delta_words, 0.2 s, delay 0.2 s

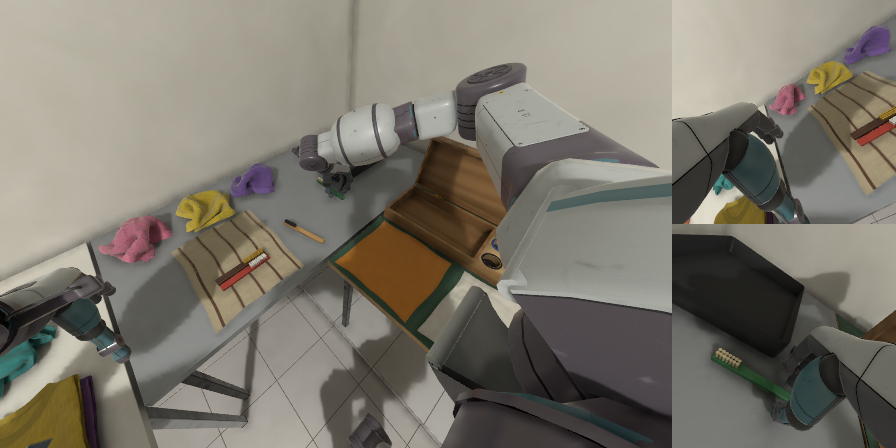R 2 583 705, 0 100 0, 75 0 66, 34, tips 21 31 153, 30 85 155, 6 86 155. L -394 401 136, 0 100 1, 70 1 -71, 119, tips 22 14 152, 30 -130 154, 6 -130 154. Base. Head -45 48. Camera 1407, 0 74 67, 100 0 0

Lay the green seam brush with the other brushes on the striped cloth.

R down 5 tipaway 0t500500500i500499500m500500500 L right 0 B500500500
